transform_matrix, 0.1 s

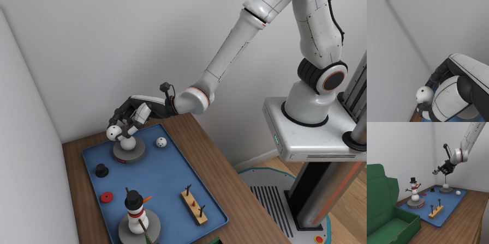R 746 129 221, 71 50 -50, 55 -83 -6, 27, tips 21 33 177, 22 99 178, 9 64 89, -14 60 80, -31 60 72. Base. Camera 544 743 814, -2 -74 -67, -100 2 1
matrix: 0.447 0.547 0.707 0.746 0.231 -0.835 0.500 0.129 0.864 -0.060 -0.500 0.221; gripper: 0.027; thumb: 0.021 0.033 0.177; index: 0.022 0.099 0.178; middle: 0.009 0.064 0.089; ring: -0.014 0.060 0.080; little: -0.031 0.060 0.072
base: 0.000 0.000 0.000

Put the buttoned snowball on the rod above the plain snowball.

matrix: 0.416 0.616 0.669 0.761 0.286 -0.787 0.547 0.092 0.863 -0.036 -0.503 0.250; gripper: 0.012; thumb: 0.022 0.051 0.173; index: 0.024 0.082 0.174; middle: 0.009 0.063 0.089; ring: -0.014 0.061 0.079
